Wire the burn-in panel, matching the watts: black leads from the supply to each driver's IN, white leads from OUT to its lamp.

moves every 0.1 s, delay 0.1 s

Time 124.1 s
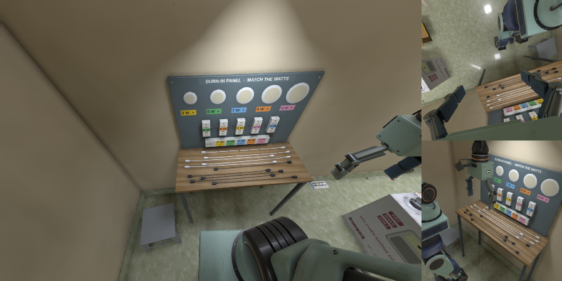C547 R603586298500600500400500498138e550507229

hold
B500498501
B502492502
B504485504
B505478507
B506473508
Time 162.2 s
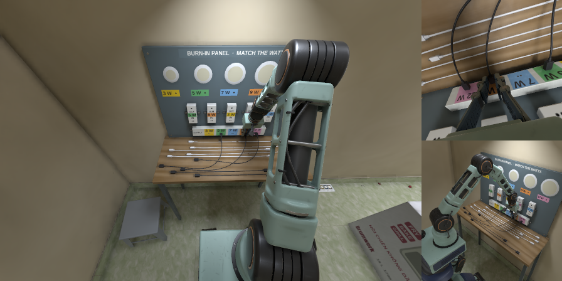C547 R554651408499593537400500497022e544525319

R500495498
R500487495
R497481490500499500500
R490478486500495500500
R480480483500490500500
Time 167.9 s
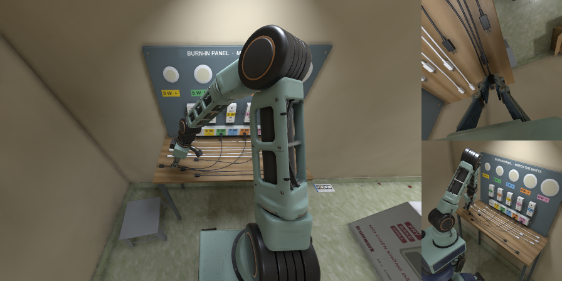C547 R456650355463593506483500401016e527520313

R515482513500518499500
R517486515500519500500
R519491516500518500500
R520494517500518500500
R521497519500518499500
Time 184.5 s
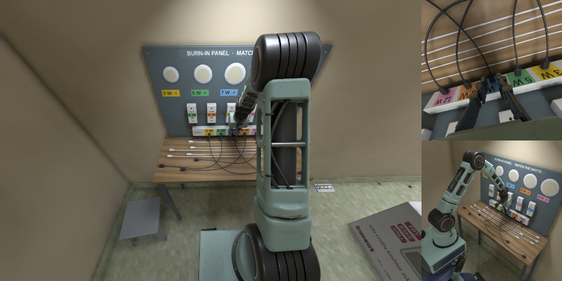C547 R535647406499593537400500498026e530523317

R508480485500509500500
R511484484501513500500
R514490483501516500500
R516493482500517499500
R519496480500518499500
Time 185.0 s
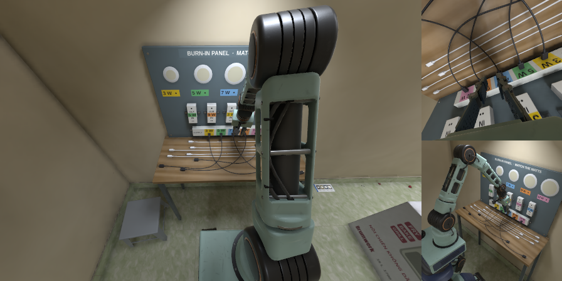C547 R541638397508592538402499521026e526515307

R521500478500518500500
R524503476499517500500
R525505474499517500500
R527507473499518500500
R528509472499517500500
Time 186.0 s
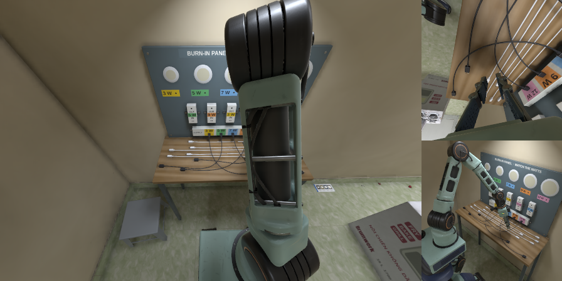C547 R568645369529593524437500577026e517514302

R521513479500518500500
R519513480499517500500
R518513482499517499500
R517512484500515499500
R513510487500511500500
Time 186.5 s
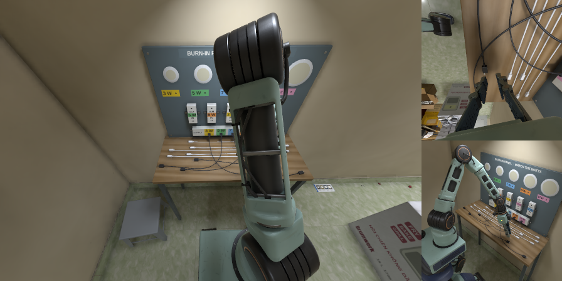C547 R579652358535593513465500594026e515519309

R509506492500507500500
R504503497
hold
hold
R498505500500502500500
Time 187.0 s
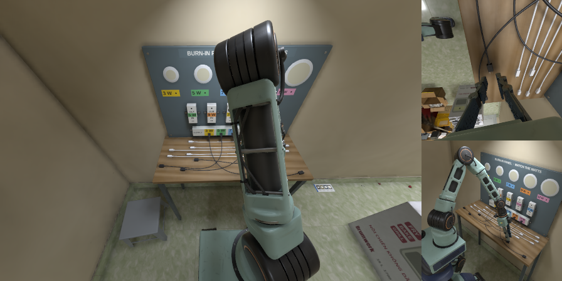C547 R582654355536593510473500596026e515521312

R495511499500503500500
R494517499500503500500
R494519499500504500500
R496518500
R498514500
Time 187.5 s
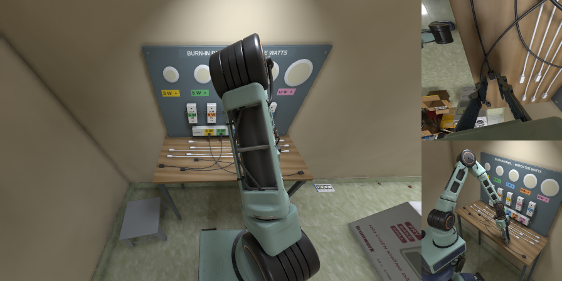C547 R580662354537593507479500598026e513526317

R500508500
hold
hold
R500499500500500500482
hold
R500500500
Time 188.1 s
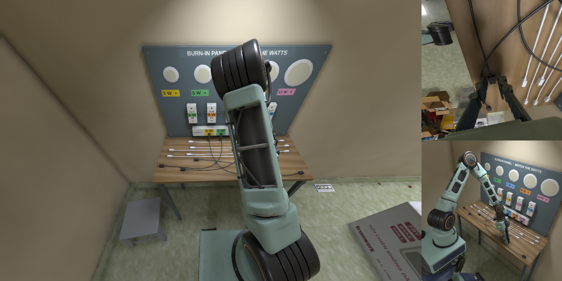C547 R580665354537593508479500598026e513528319

hold
hold
hold
hold
hold
R499493501
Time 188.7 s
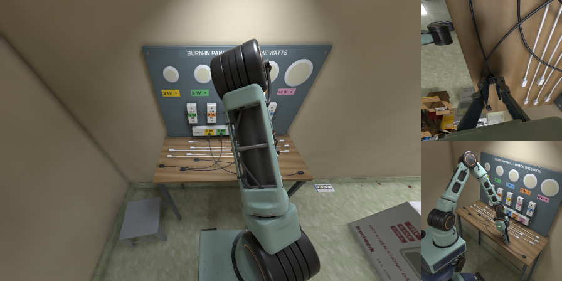C547 R580665354537593508479500598016e513528319

R497485501500499500500
R492477503500496501500
R489473506500492501500
R486472509499487501500e494483475
R483473511499484501500e498483475
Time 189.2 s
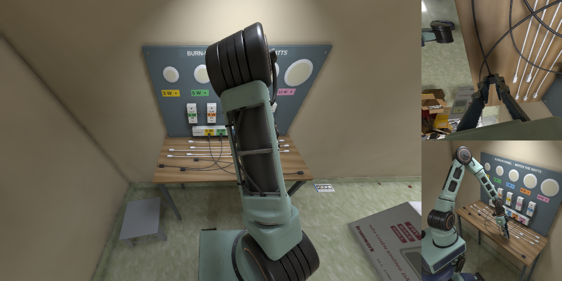C547 R576654357535593511470500595016e512521311

R481474513499482501500
R479476514499482501500
R477478516499482501500
R476480518500483501500
R474482521500482501500
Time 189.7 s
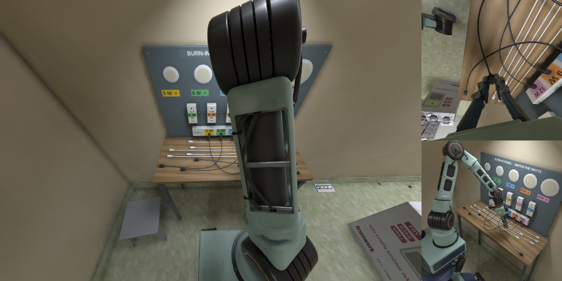C547 R564640364528594520440501580016e513513298

R472484522500482501500
R471486523500482501500
R472487524500482501500
R473489524500482500500
R474490524501482500500
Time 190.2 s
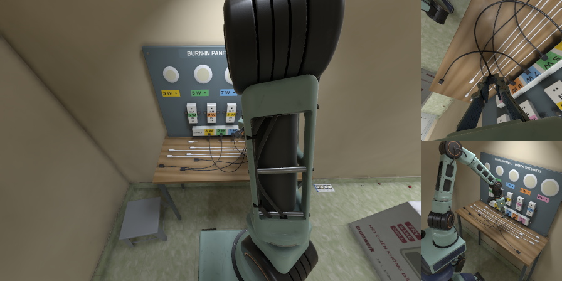C547 R549632377519594528417500555016e515510293

R476491523501482500500
R477491523501482500500
R478493523502483500500
R480494522502483500500
R482494520502482500500
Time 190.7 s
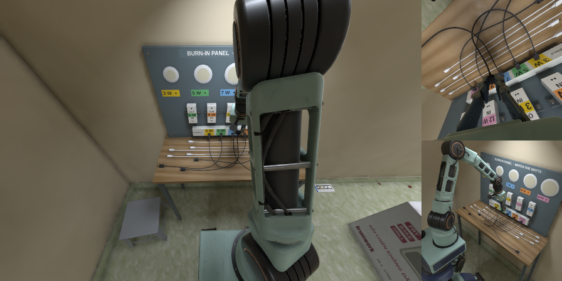C547 R536627390509594534403501524016e518510295

R483495519502482501500
R487497518501486501500
R491499518501490500500
R495499517501494500500
R498499513
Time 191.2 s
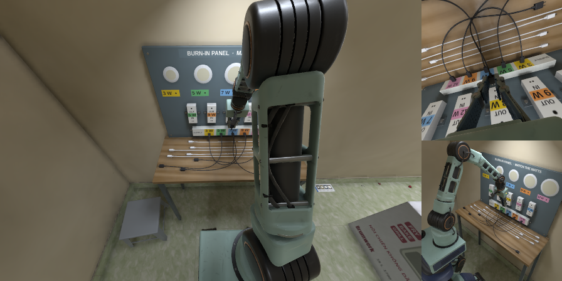C547 R529626400499593537400500498016e522512300

R500500507
hold
hold
hold
R500500504
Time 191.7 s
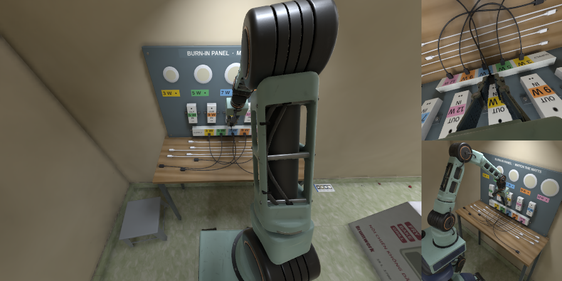C547 R529626403499593537400500497016e522513303

R500500507
R500501509
R501500509
R501499510
R500500510
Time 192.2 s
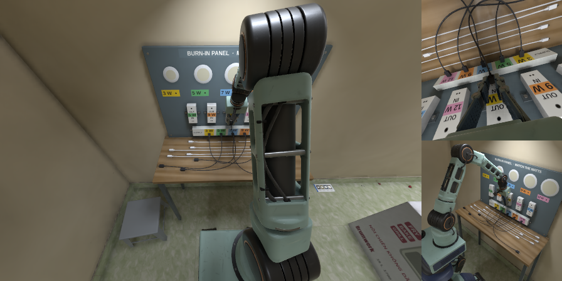C547 R529626406499593537400500497016e522515306

hold
hold
R500500509
R500500512
R500500515
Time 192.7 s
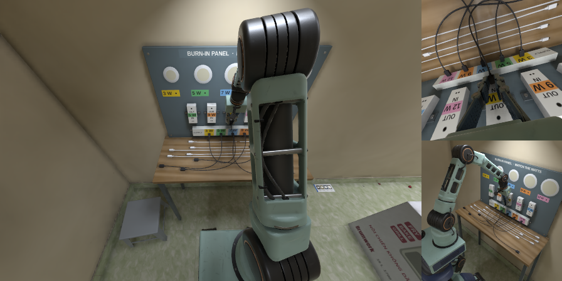C547 R529626408499594535400500497016e521516308

R500501517
hold
hold
hold
hold
R500500505
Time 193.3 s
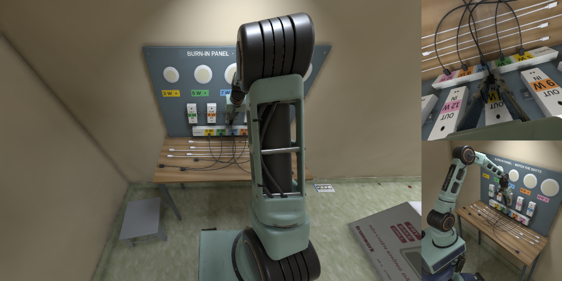C546 R529626410499594535400500497016e521517310

R500500499
R500500498
hold
hold
R500500499500500500510
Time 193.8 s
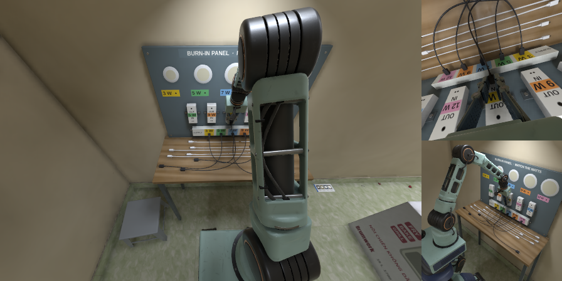C547 R529626408499593537400500497016e522516307

hold
hold
hold
R500495498
R500487495
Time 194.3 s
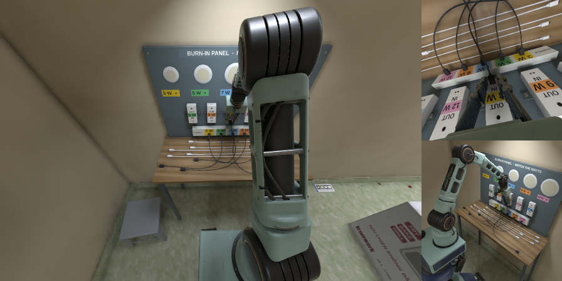C547 R529626408499593537400500497026e522516307

R498481491499498500500
R494480487498495500500
R490483486497491499500
R486488486496487499500
R483493486496485499500
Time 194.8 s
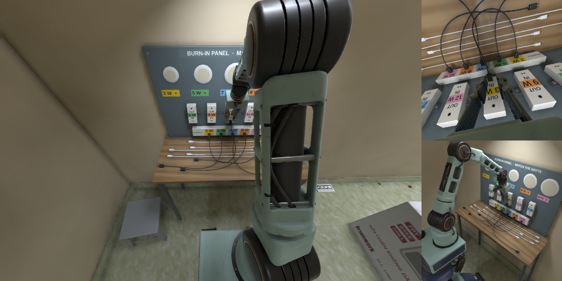C547 R527617403497594535401501490026e523512300

R482496486496484500500
R481500485497483500500
R480504485498483500500
R478509484499483500500
R477514484500483501500
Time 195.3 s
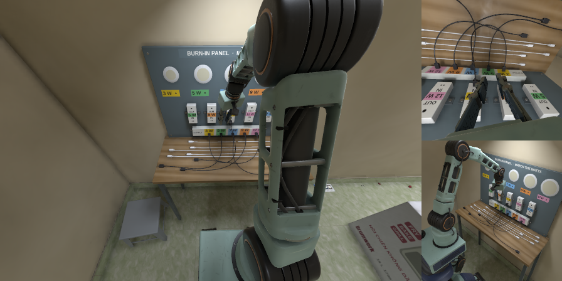C547 R516615395488596527408500460026e525510297

R477517485501483502500
R477519485502483502500
R476521484502483502500
R477522485502483502500e499503506
R477522487501483502500e499505509
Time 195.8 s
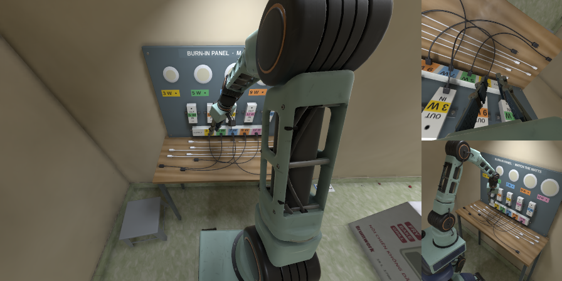C547 R503625386478595524426500432026e527510297

R477523487501483501500
R479522489501483501500
R478523488501482502500
R479523489501483502500
R479523489500483501500
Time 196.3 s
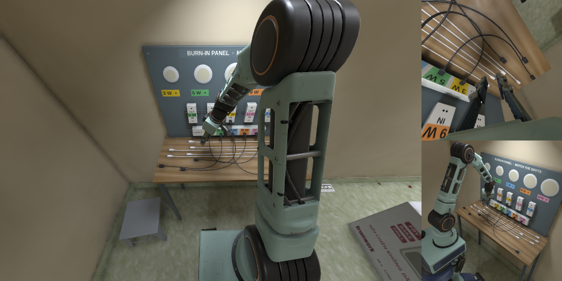C547 R491637379468593517453500412026e527513303

R480523490500483501500
R480525489501482501500
R483524489501484501500
R488519491500489501500
R493512495500493500500
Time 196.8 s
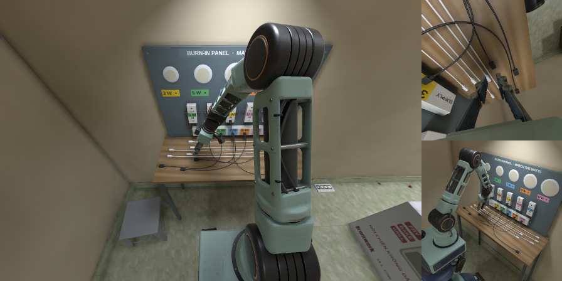C547 R480651373463593506484500401026e528521314

R497504498
hold
hold
hold
R503506501500497500500
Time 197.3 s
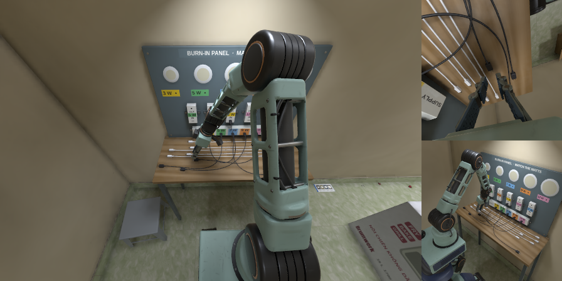C547 R478654371463593504490500401026e527522316

R506512501500495500500
R507517502500493500500
R508519501500492500500
R505518501500495500500
R502514500
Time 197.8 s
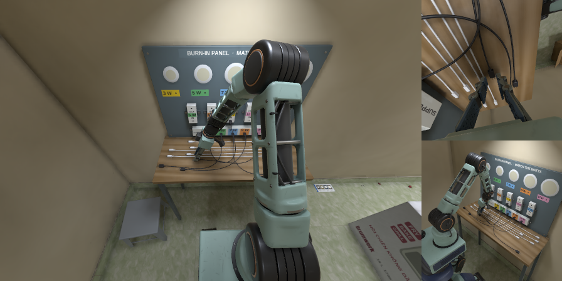C547 R481661372463593500500500400026e530527322

R500508499500500500500
hold
hold
R500501500500500500482
hold
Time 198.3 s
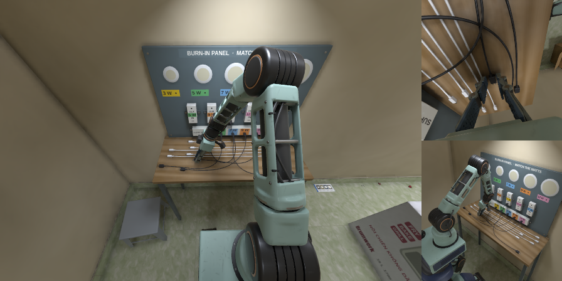C547 R482665372463593500501500400026e531530324

hold
hold
hold
hold
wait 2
R500493499
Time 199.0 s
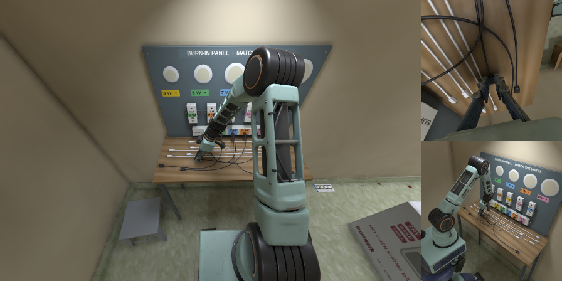C547 R482665372463593500501500400016e531530324

R501485498500501500500
R506479492500504500500
R510477487499508500500
R515478481499513500500
R519480477499516500500
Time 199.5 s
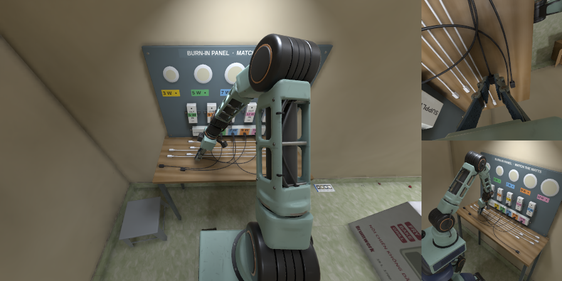C547 R484657369463593502495500400016e532523317

R521482477500517500500
R522483481499517499500
R524483485499517499500
R527483489499517499500
R531483493498517499500
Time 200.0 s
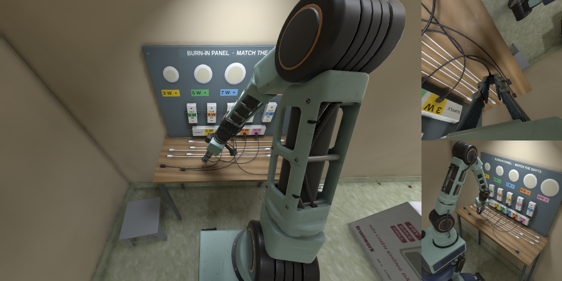C547 R496646358466593514463500407016e535510298

R533483498498517498500
R536483501498518498500
R537483504499518498500
R538484507499517498500
R537486509499517498500
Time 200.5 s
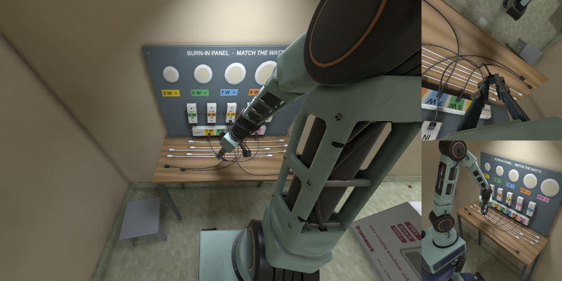C547 R514636357474594522434499425016e535504284

R536487514499517499500
R535488517500516499500
R534489521501516499500
R533491526502516500500
R532493532502515501500
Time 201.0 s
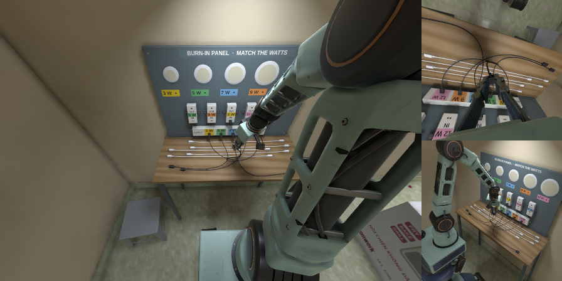C547 R534629365483594528414500449016e537504281

R531495536503515501500
R529496539504515500500
R527497540503515500500e499509524
R522497538502515500500
R517498537501516500500
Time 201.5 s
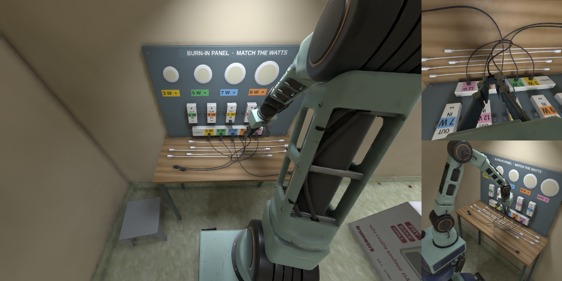C547 R551626385491593536403500476016e539508292

R510499533500514499500
R505500528500510499500
R502500522
R500500514500501500500
R499500506
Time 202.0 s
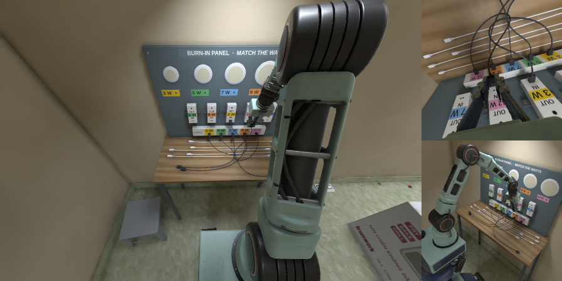C547 R557626402499593537400500497016e535514305

hold
hold
hold
R500499504
R501499508
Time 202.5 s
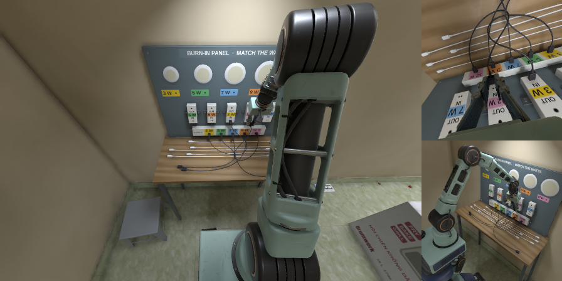C547 R556626403499593537400500497016e535514306

R501500509
R500500509
R500500510
R500500510
R500500508
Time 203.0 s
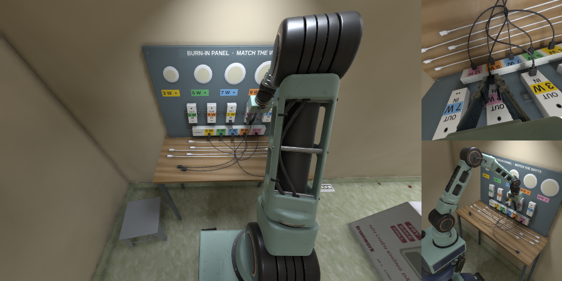C547 R557626408499593536400500497016e535517309

hold
hold
R499500512
R499500517
R499501517
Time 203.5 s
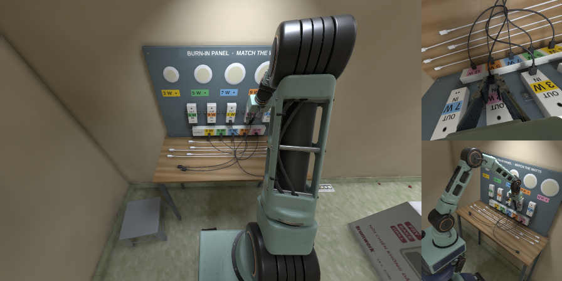C547 R557625409499594535400500497016e535518311

hold
hold
R500500512
R500500505
R500500499
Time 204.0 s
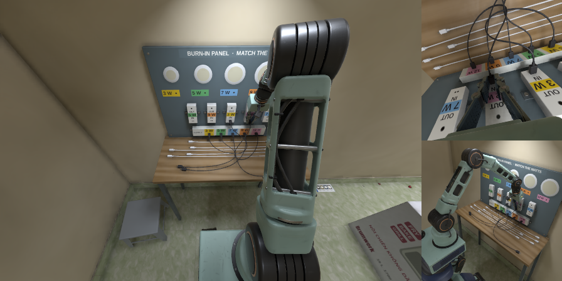C547 R557625410499594534400500497016e535519312

R500500498
hold
hold
R500500499500500500510
hold
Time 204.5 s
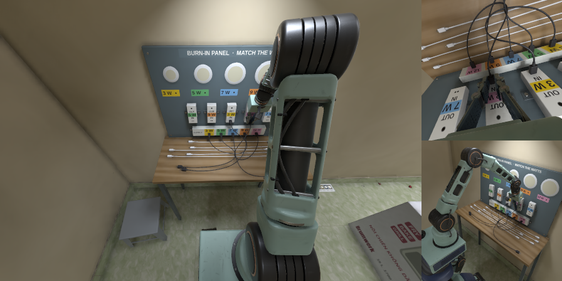C547 R557626409499593537400500497019e535517310

R500499499
hold
R500496498
R500488495
R497481491501498500500
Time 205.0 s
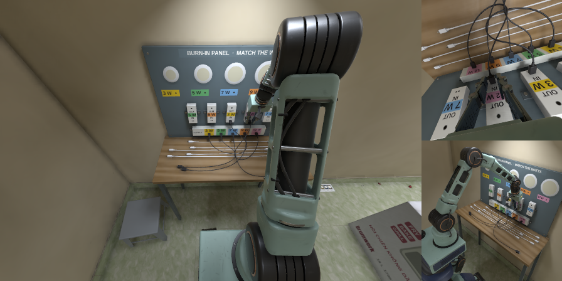C547 R557624408499593537400500497026e535517309

R491478486502495500500
R483481483502492501503
R476487482503487501500
R472493481504485501503
R469495481505484502500
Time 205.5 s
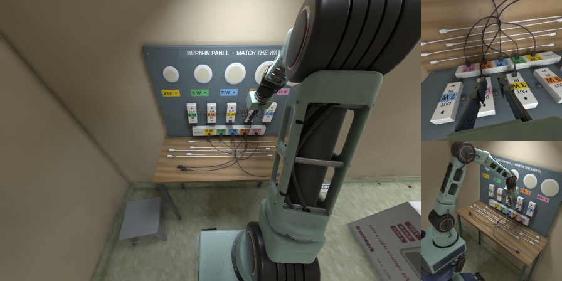C547 R548615400492591541402500481030e536510297

R467498481505484502500
R466502480504484502500
R463505479504484502500
R462508480504485502500
R460512479503486502500
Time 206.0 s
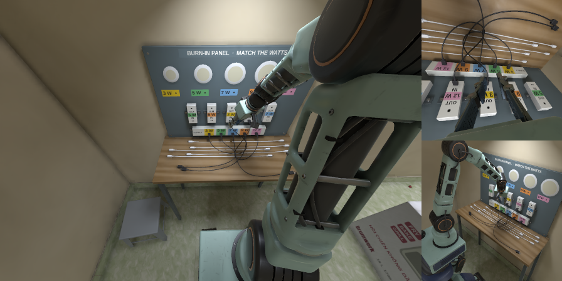C547 R529615388476586544412500453030e537505286

R460515479502486502500
R459517478502486503500
R458519478503486503500
R459519480503485503500
R460520480502484503500e501505514
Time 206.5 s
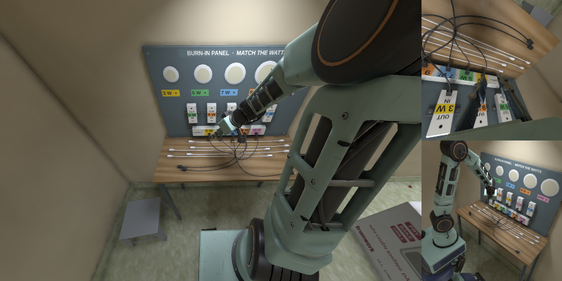C547 R506625377461583541427500432030e537505285

R460522480502484503500
R459523480502484503500
R460524481502484503500
R461524482502483503500
R462525481502485503500
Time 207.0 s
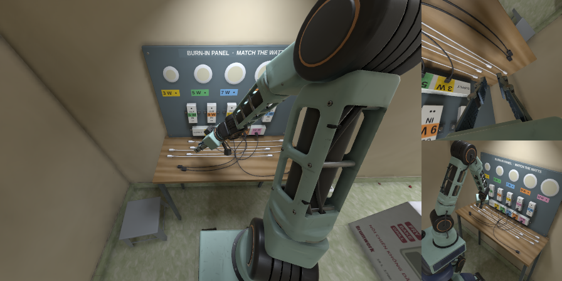C547 R484637366446579530451500413030e539509296

R464524482501488502500
R468523484501491501500
R470523486501494501500
R476521489500497501500
R482517491
